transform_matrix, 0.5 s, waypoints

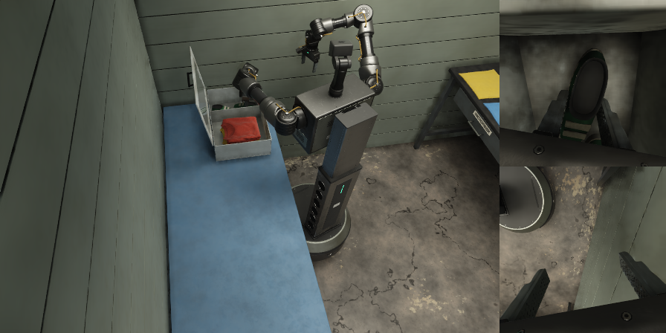R 499 -185 321, 0 0 -100, 99 10 0, 91. L 633 169 52, 0 0 -100, -83 56 0, 37. Base. Camera -953 1028 1772, 53 -29 -80, -48 -88 0
right matrix: -0.104 0.995 0.004 0.499 0.995 0.104 -0.001 -0.185 -0.001 0.004 -1.000 0.321; gripper: 0.091
left matrix: -0.565 -0.825 -0.002 0.633 -0.825 0.565 -0.004 0.169 0.005 -0.001 -1.000 0.052; gripper: 0.037
base: 0.000 0.000 0.000

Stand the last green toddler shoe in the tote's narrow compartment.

left matrix: -0.565 -0.825 -0.002 0.633 -0.825 0.565 -0.004 0.169 0.005 -0.001 -1.000 0.051; gripper: 0.063
